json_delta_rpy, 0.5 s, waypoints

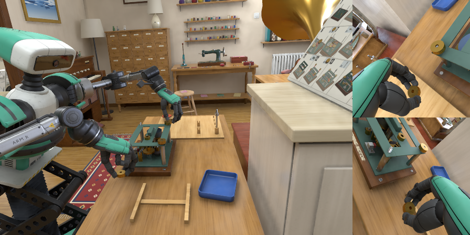R 467 -216 73, -1 0 -100, 84 55 -1, 17, tips 15 31 124, 24 63 125, 6 65 125, -10 42 56, -22 41 51. L 584 176 88, -1 0 -100, -91 42 1, 17, tips 16 -30 124, 24 -61 125, 6 -63 125, -10 -43 56, -22 -42 51. Base. Camera 690 -790 435, -8 94 -33, 100 7 -6

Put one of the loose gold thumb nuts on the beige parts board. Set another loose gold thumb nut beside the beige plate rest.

{"right": {"position": {"x": 1.2, "y": -31.6, "z": -52.9}, "rotation": {"roll": 0.2, "pitch": 0.1, "yaw": -8.6}, "grip": 0.03, "thumb": {"thumb_x": 1.2, "thumb_y": 15.7, "thumb_z": -4.9}, "index": {"index_x": -1.4, "index_y": -7.1, "index_z": -2.2}, "middle": {"middle_x": -0.3, "middle_y": -7.2, "middle_z": -2.6}, "ring": {"ring_x": 0.2, "ring_y": -0.1, "ring_z": 0.0}, "little": {"little_x": 0.4, "little_y": 0.0, "little_z": -0.1}}, "left": {"position": {"x": 23.0, "y": 19.3, "z": -58.0}, "rotation": {"roll": -0.2, "pitch": -0.4, "yaw": -1.1}, "grip": 0.02, "thumb": {"thumb_x": 2.0, "thumb_y": -17.1, "thumb_z": -5.1}, "index": {"index_x": -1.6, "index_y": 8.8, "index_z": -3.0}, "middle": {"middle_x": 0.0, "middle_y": 8.0, "middle_z": -3.2}, "ring": {"ring_x": -0.1, "ring_y": 0.5, "ring_z": 0.1}, "little": {"little_x": 0.4, "little_y": 0.3, "little_z": 0.3}}, "base": {"forward": -0.1, "left": 0.0, "turn_left": 0.0}}
